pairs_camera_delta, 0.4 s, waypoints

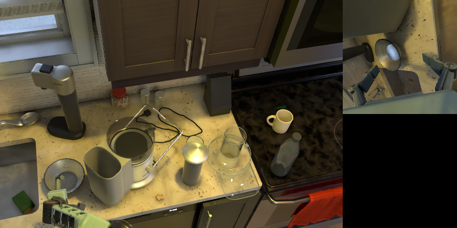R -424 326 1530, -16 4 99, 14 99 -2, 135. Base. Camera 1553, 5 -60 -80

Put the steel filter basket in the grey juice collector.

position x=-10 y=-2 z=+55 rotation rx=+0.0 ry=+0.2 rz=-0.4 grip=-57
